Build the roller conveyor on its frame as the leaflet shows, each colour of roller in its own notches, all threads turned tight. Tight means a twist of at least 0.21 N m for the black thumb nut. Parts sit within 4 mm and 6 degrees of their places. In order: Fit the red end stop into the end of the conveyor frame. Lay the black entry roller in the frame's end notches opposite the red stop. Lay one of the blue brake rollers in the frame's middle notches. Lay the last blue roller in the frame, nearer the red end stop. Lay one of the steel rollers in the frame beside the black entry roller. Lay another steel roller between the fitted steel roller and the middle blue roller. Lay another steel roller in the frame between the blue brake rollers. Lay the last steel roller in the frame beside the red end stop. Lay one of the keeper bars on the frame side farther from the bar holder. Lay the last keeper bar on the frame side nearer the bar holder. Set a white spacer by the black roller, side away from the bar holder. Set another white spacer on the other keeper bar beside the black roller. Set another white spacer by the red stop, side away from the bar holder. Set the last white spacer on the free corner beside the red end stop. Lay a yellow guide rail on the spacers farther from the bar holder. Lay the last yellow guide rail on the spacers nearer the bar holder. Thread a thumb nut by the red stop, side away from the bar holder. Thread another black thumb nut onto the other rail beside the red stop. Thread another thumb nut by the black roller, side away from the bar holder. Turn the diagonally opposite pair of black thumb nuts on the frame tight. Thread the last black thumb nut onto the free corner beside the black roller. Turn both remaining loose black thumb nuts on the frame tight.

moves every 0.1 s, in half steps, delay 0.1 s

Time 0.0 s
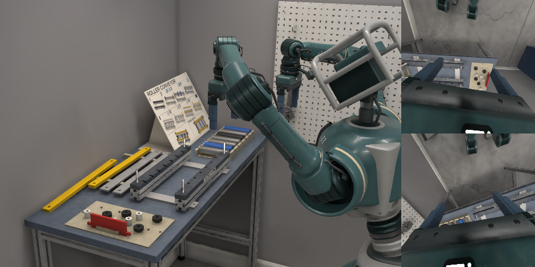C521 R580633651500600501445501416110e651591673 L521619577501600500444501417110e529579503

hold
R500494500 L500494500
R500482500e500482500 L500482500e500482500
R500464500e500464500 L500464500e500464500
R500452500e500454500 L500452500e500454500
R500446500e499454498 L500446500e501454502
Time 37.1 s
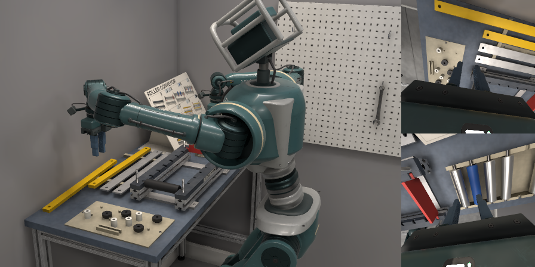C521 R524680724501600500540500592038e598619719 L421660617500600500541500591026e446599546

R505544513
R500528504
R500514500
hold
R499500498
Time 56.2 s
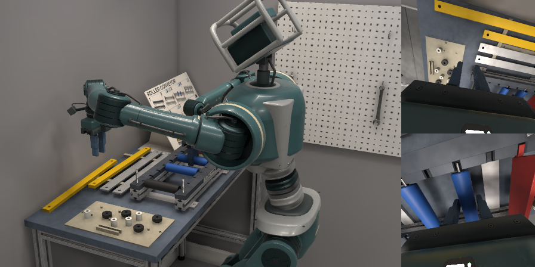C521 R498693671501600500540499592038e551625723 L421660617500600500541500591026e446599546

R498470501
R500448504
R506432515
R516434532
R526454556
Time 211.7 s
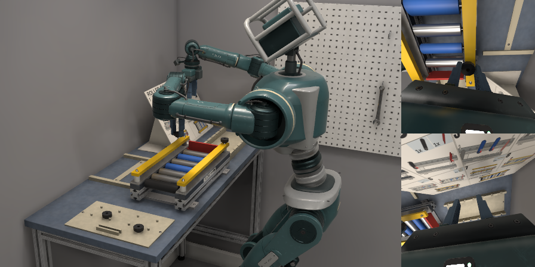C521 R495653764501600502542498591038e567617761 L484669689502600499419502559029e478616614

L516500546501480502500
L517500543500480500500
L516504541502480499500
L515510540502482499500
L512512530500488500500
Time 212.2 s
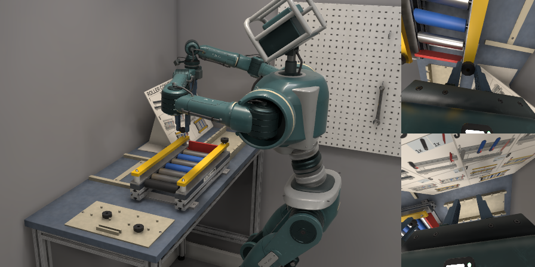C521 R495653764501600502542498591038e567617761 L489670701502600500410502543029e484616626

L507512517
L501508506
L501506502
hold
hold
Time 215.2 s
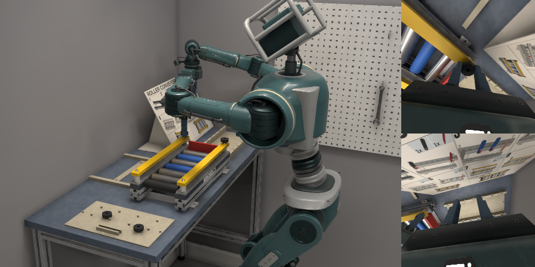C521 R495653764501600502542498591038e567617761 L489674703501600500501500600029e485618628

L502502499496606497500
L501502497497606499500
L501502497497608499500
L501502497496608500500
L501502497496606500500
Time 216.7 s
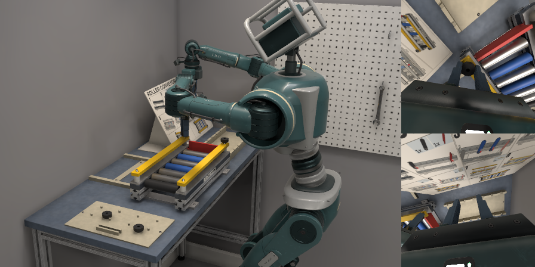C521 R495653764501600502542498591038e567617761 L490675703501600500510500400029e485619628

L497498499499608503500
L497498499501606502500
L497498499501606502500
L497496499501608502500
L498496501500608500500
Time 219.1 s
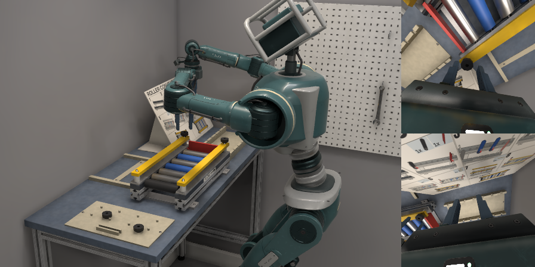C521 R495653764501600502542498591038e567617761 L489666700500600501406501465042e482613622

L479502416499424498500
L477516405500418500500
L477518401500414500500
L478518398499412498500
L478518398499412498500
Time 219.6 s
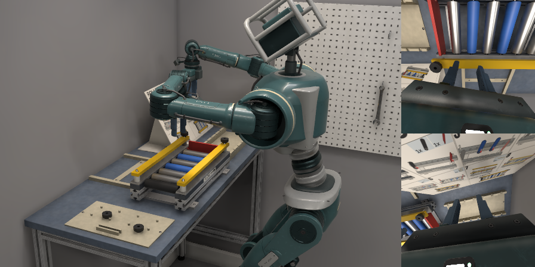C521 R495653764501600502542498591038e567617761 L483667676500600501454501411042e473614598

L476518399500412500500
L476518399500412500500
L476518399499412498500
L476516399499414498500
L475516397499412498500e518502396
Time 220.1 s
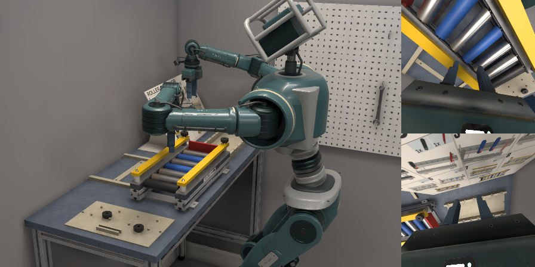C521 R495653764501600502542498591038e567617761 L477672649500600501532501405042e473617570

L476518399499412498500
L476518399500412500500
L478518398498414501500
L478516398497414499500
L476516399499414498500
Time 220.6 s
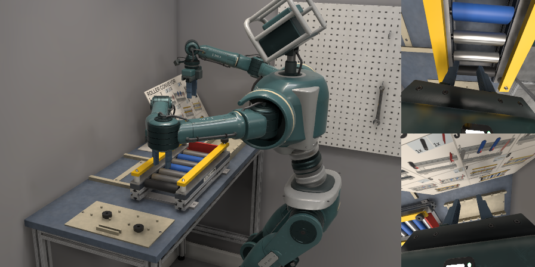C521 R495653764501600502542498591038e567617761 L471676624500600501587500451042e480618549

L474518400500412500500
L476518399500412500500
L477516401499414498500
L477516401497414499500
L477516405498418501500
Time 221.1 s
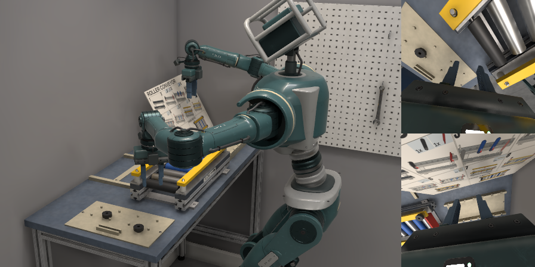C521 R495653764501600502542498591038e567617761 L465681595501600501593498536042e498621525

L480516410498424501500
L482516421500432500500
L484518429500438500500
L486526437500444500500
L487532448500448500500
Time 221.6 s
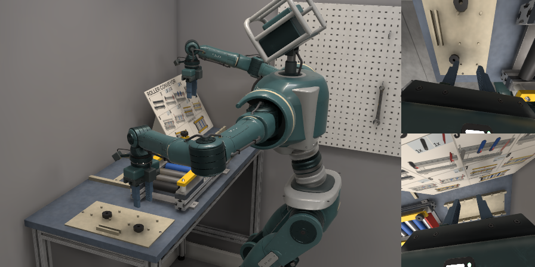C521 R495653764501600502542498591038e567617761 L460685575501600501556499583042e509621518

L493532467500464500500
L497524486498482501500
L498516496
hold
hold
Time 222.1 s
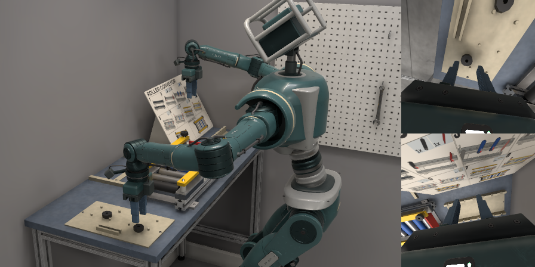C521 R495653764501600502542498591038e567617761 L458692567501600500531499595042e511621516

hold
L497518499
L496536497
L497542495
L498534496
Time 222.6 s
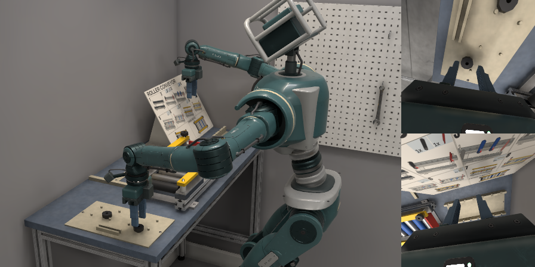C521 R495653764501600502542498591038e567617761 L458697566501600500531499595042e510622517

L499522498
L500512500
hold
L501502502
hold
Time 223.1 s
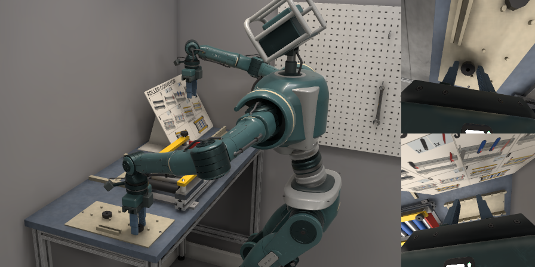C521 R495653764501600502542498591038e567617761 L457701566501600500531499595042e509622517

hold
hold
R500500500500500500504 L500500500500502500460
L500500500500502500460
L500500500500500500460
hold
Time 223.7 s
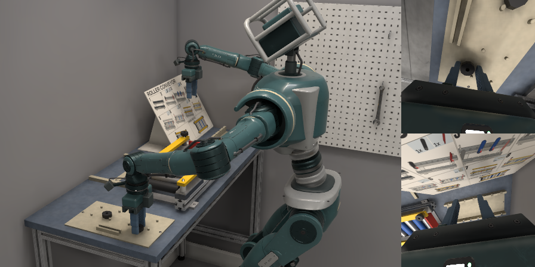C521 R495653764501600502542498591042e567617761 L458701566500600500532499595031e509622517

hold
hold
R498502488 L500488500
R497508465 L501466502500496500500
R494516439 L510448510500480500500
R491520418 L525440525500452500500
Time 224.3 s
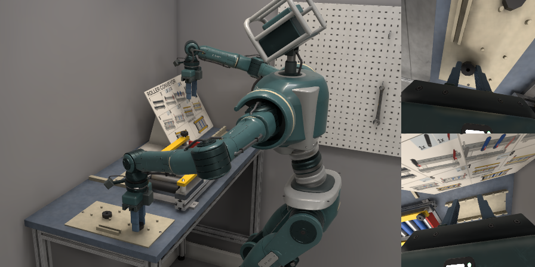C521 R494654759501600502542498591042e567618761 L458697567500600500529499596031e511621516

R489524406 L541444541500432500500
R488524399 L551450556500422500500
R489526397 L558454564500416500500
R489524397 L562456566502414499500
R489526397 L559458561502420499500
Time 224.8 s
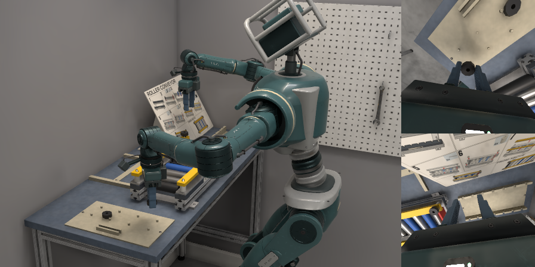C521 R492660733500600502542498591042e559622757 L470683580500600500465500594031e510620517

R487526398e473508488 L553462555499426498500e473492517
R488524404e459510475 L544470547499438498500e470492516
R489518417 L534476536500452500500e478494514
R492516436497500499500 L527482528502462499500e482498512
R495510457 L523484526502466499500e482496512
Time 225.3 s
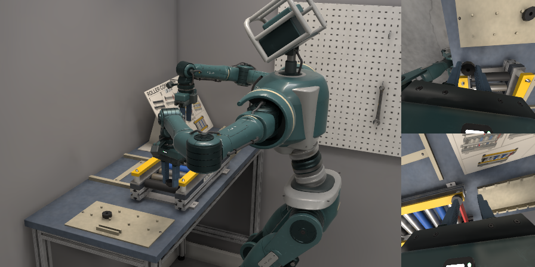C521 R489666708500600502541498591042e549624750 L482674592500600500420500560031e504619521

R498508476 L523484526500466500500e482496517
R498504488 L523486526500468500500e480494518
R499500494 L523490526500470500500e479496516
L522494524500474500500e480492518
L517500518500482500500e484494513
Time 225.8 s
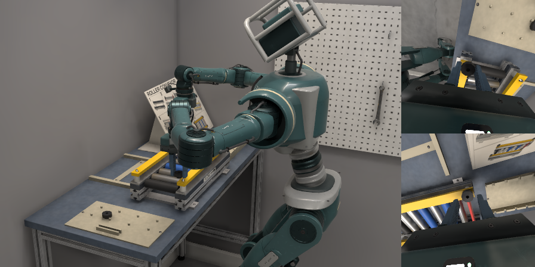C521 R488667703500600501542499591042e547625749 L488671599500600500407500537031e500618524

L510504510e490502508
L505506504e496506502
Le500502500
L500502500
hold
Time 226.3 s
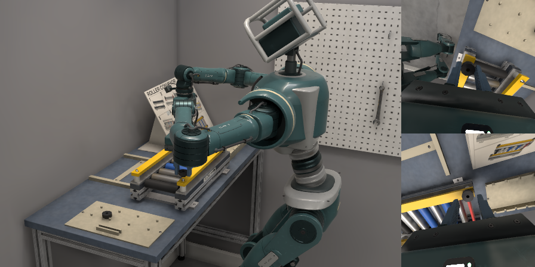C521 R488667703500600501542499591042e547625749 L491671601500600500404500529031e497618526

hold
hold
L498504501
L497508499501498497500
L499510498
L499510498
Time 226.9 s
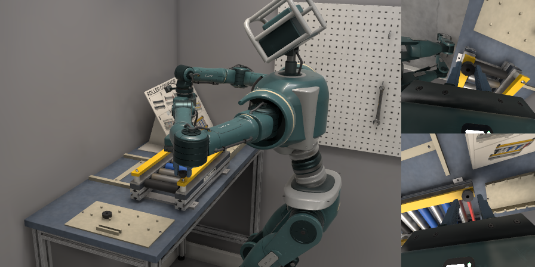C521 R488667703500600501542500591042e547625749 L490673601501600500404501528031e498618526

L500510500
L500510500
L498508501
L500500500
hold
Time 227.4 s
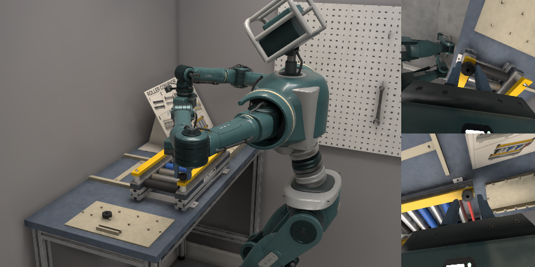C521 R488667703500600501542500591042e547625749 L490674601501600500404501528031e497619526

hold
hold
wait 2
R500500500500474500500 L498500501500514500500
R500500500500444500500 L498500501500536500500
R500500500500418500500 L498502501500568500500
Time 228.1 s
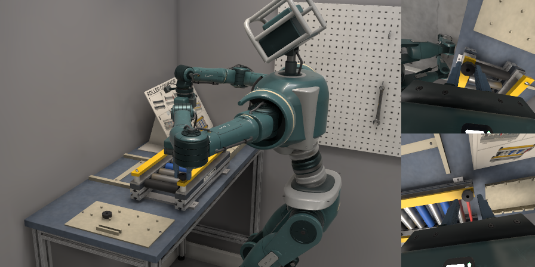C521 R488667703500600501523499597042e547625749 L490674601501600500408501540031e497619526

R500500500500400500500 L498502501500596500500
R500500500500390500500 L500502500503608501500
R500500500500388500500 L500502500503608501500
R500500500500388500500 L500502500500608500500
R500500500500388500500e500500500 L500502500500608500500e502494499
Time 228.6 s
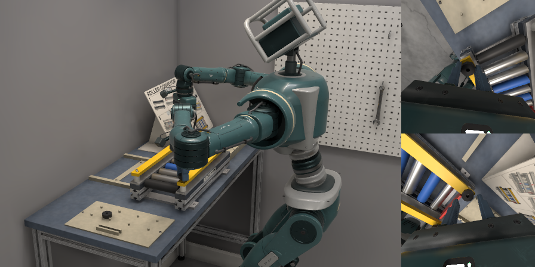C521 R488667703500600501432500574042e547624749 L490674601501600500478500597031e497620526

R500500500500388500500 L500502500503606501500
R500502500500388500500 L499502498502606499500
R500500500500388500500 L499502498502606499500
R500500500500388500500 L499502498502606499500
R499500498502388499500 L499502498502608499500
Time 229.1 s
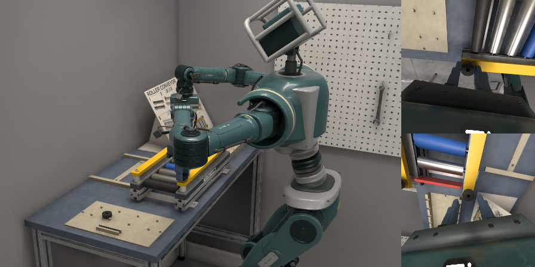C521 R488667703500600500402500480042e547624749 L490674601501600500568499573031e497619526

R499500498502388499500 L499502498502608499500
R497500499500388500500 L499502498502606499500
R498500501500388500500 L498502496502606499500e503496496
R500500500500388500500 L498502496502606499500
R500500500500388500500 L498502496502606499500
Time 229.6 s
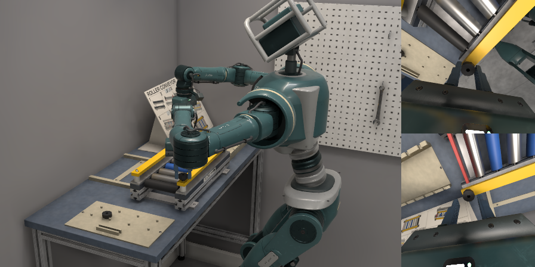C521 R488667703500600501457501410042e547623749 L491674601501600501600499494031e497619526

R499500498500388500500 L498502496500608500500
R499500498500396500500 L498500496500606500500
R500500500502428499500 L496500497500606500500
R500500500502464499500e497498499 L496500497500606500500e500494500
R500500500500488500500 L496500497500608500500
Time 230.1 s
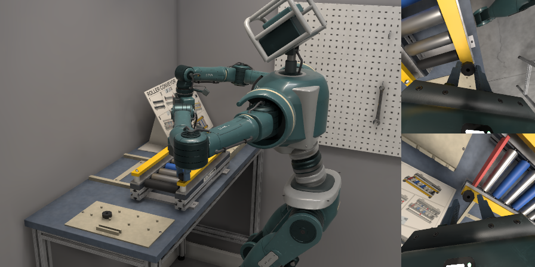C521 R488667703500600501539501408042e547623749 L491674601502600501542500409031e497619526

L496498497500606500500
L496498497501606502500
L496498497501606502500
L496498497503606501500
L496496500503606501500
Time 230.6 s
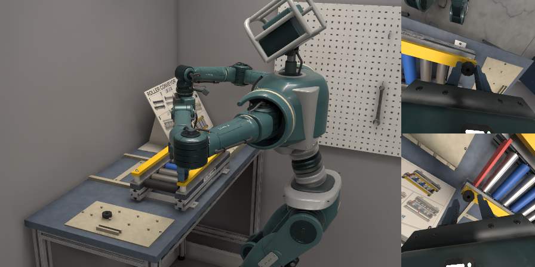C521 R488667703500600501540501408042e547623749 L491674601501600500448501414031e497620526

L496496500502608499500e499494498
L496496500502600499500
R498500501 L497496499502564499500
hold
hold
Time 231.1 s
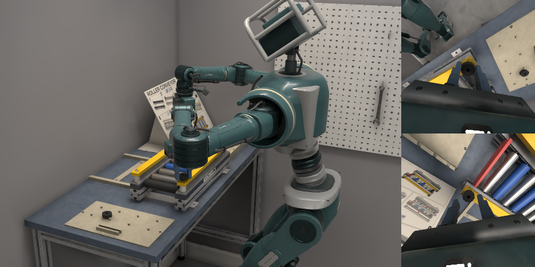C521 R488667703500600501540501408042e547623749 L491675601501600500406501466031e497619526

hold
L500500500500500500500
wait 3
R499514498 L498498501500472500510
R499526498 L497496499500442500500
R499530498 L497496499501416502500
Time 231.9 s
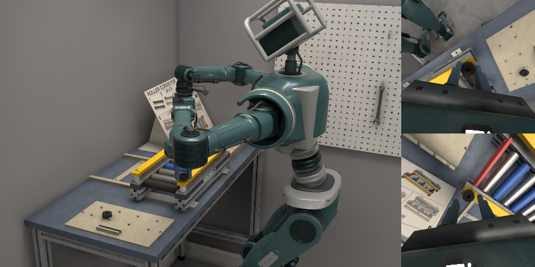C521 R488668703500600501540501408042e547623749 L491674601501600500409501459031e497619526

R499524498 L500498500501398502500
R500520500 L500500500500390500500
R500518500 L500502500500388500500
R500512500 L500502500500386500500e498496501
R500508500 L500502500498386501500
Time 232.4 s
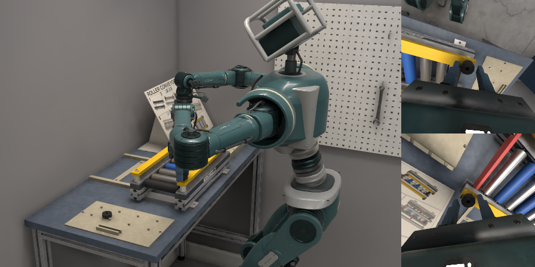C521 R488675703500600501540501408042e547626749 L490674601501600500486500401041e497620526

L500500500498386501500
L500502500500386500500
L500502500501386502500
L500500500499386503500
L500500500498386501500e496496502
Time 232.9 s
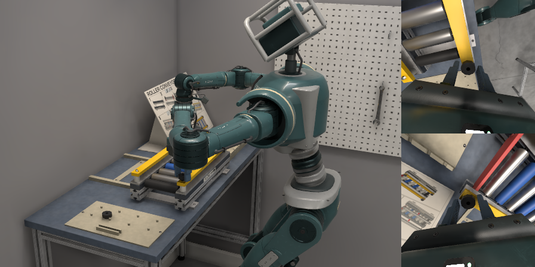C521 R488676703500600501540501408042e547626749 L490675601500600499579499438041e497620526

L500500500500386500500
L500500500500386500500
L500500500500388500500
L500500500498388501500
L500500500498386501500e499496498
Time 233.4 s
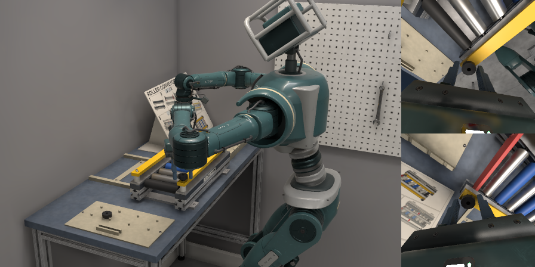C521 R488676703500600501540501408042e547626749 L490674601502600499593499536041e497620526

L500500500499386503500
L500500500499386503500
L501500502500388500500
L500500500500386500500
L500500500500386500500
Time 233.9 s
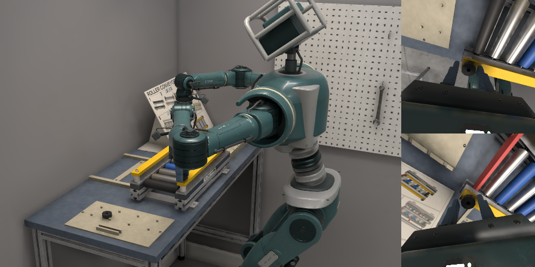C521 R488676703500600501540501408042e547626749 L490674601502600500516500599041e497620526

Re501500502 L500500500498386501500e502494499
L500500500498386501500
L500500500498386501500
L502500499500386500500
L500500500500394500500
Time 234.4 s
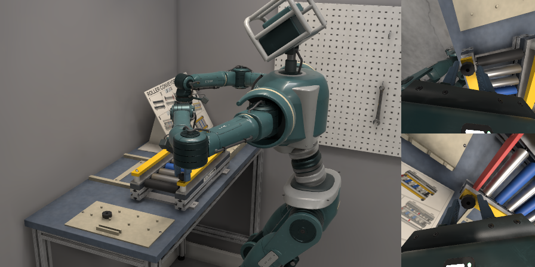C521 R488676703500600501540501408042e547626749 L490674601502600500429502571041e497619526

L500500500500434500500
L500500500498476501500
hold
L501500502500500500500
hold
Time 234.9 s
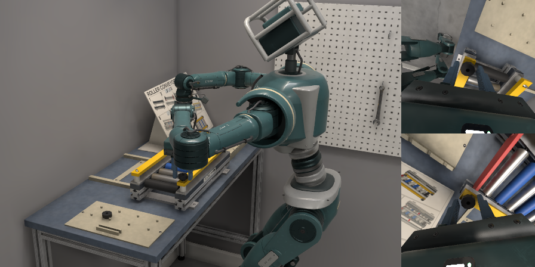C521 R488676703500600501540501408042e547626749 L490674601502600500404501527041e497620526

R502500499500500500460 L500500500500500500460
R500500500500500500460
R500500500500500500463
hold
R500500500500508500500 L498500501500508500500
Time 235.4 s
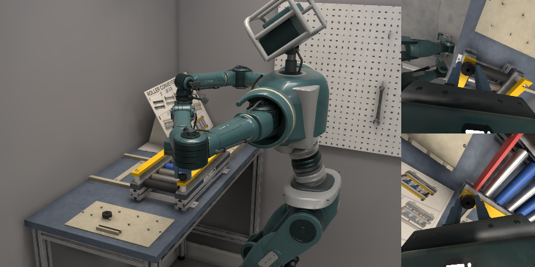C521 R488676703500600501540501408030e547626749 L490674601502600500404502527030e497620526

R500500500500546500500 L498500501500546500500
R500500500500588500500 L498500501502588499500e499496498
R500500500500608500500 L500500500502608499500
R500500500500610500500 L500500500502610499500
R500500500498610501500 L500500500502610499500
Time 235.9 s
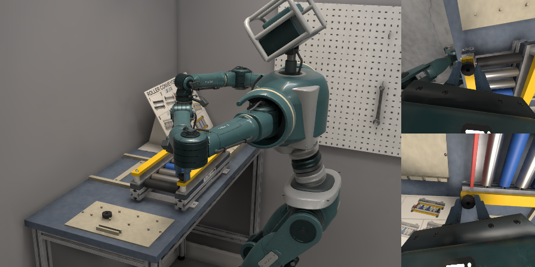C521 R488676703500600501469501405030e547627749 L490675601502600500446501584030e497620526

R500500500498610501500 L500500500502610499500
R500500500500610500500 L500500500502610499500e499496498
R500500500500610500500 L499500498502612499500
R500500500498610501500 L501500497502612499500
R500500500498610501500 L501500497502610499500
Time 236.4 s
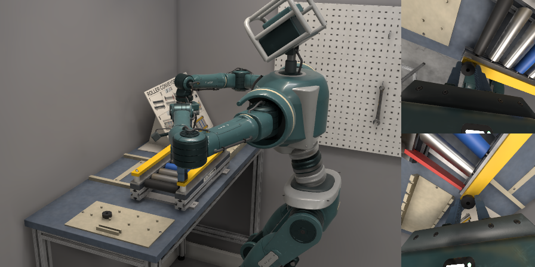C521 R488676703500600501403500475030e547629749 L490675601501600499543500590030e497620527

R500500500501610502500 L501500497502610499500
R500500500501610502500 L501500497501610497500
R498500501501610502500 L500500496501610497500e503496496
R498500501501610502500 L498500496501608497500
R498500501501610502500 L498500496501608497500
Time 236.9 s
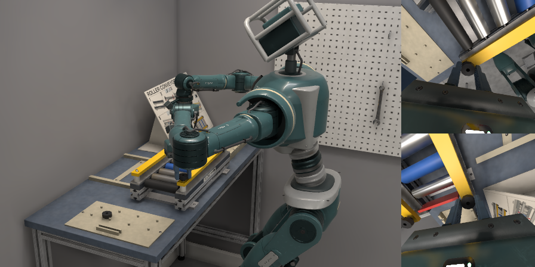C521 R488676703500600501427500569030e547631748 L490675601501600500599499512030e497620526

R498500501501610502500 L498500496501610497500
R498500501501610502500 L498500496499610498500
R498500501501610502500 L498500496499610498500e499496498
R498500501501610502500 L498500496500610500500
R498500501501610502500e502492504 L496500497500610500500
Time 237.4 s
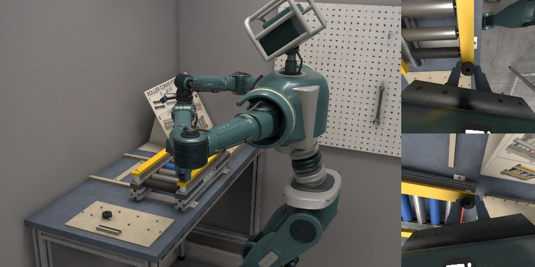C521 R488676703500600500519500598030e547633748 L491675601501600500562500422030e497620526

R498500501501610502500 L496500497500608500500
R498500501501610502500 L496500497500608500500
R498500501500610500500 L496500497500610500500
R498500501500610500500 L496500497500610500500e499494498
R498500501500610500500e501496502 L496500497500610500500
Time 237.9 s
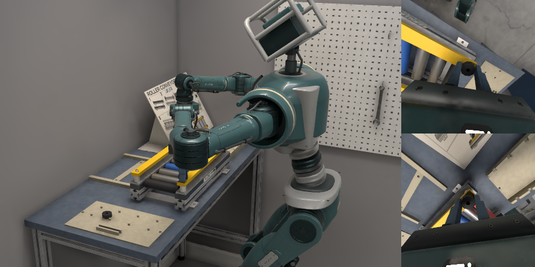C521 R488676703500600501589500545030e547633748 L491675601501600500477500403030e497620526

R498500501500610500500e499486503 L497500499502608499500
R498500501500610500500 L497500499502610499500
R498500501500602500500 L497500499502602499500
R498500501500566500500 L497500499502564499500
R498500501500526500500 L497500499502524499500
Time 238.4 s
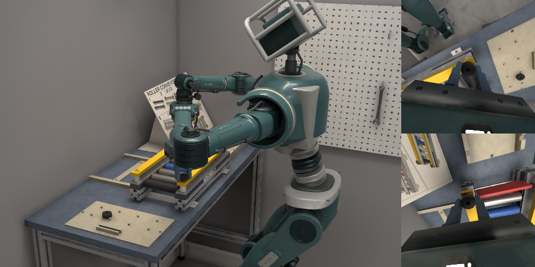C521 R488676703500600501589500454030e547633748 L491675601501600500408501462030e497619526

hold
hold
R500500500500472500511 L498500501499472498511
R500500500500442500500 L498500501499444498500
R500500500500416500500 L497500499500416500500
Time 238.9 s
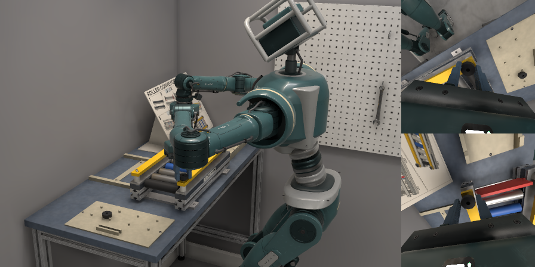C521 R488676703500600501592500461040e547633748 L490675601501600500411501455035e497620526

R500500500500398500500 L500500500500396500500
R500500500500388500500 L500500500500388500500
R500500500500386500500 L500500500502386499500e502494499
R500500500500386500500 L500500500500386500500
R500500500500386500500 L500500500500386500500
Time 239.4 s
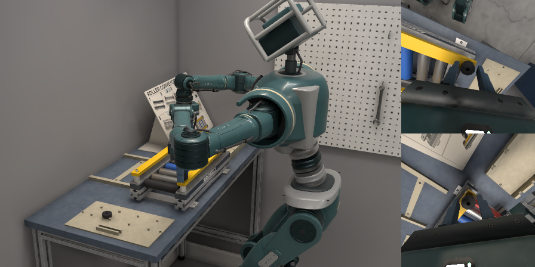C521 R488676703500600501579500561041e547631748 L490675601501600501496501400041e498619526

R500500500500386500500 L500500500500386500500
R500500500500386500500 L500500500500386500500
R500500500500386500500 L500500500500386500500
R500500500500388500500 L500500500500386500500
R500500500500386500500 L500500500500386500500e499496498
